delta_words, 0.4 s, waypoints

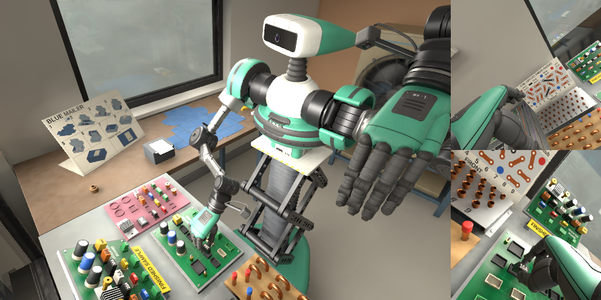R -62 733 500, 0 100 0, -74 0 -67, 3, tips 15 33 124, 16 59 126, 7 44 69, -9 41 61, -21 40 55. L 203 244 275, 0 100 0, 73 0 69, 96, tips 15 12 123, 21 -106 124, 4 -106 125, -13 -107 122, -28 -104 102. Base. Camera 783, 0 57 82, 100 0 0

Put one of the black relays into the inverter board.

R down 2 tipnear 1 close 3t501504499i501496498m500500500r500500500l500500500 L right 0 B500500500
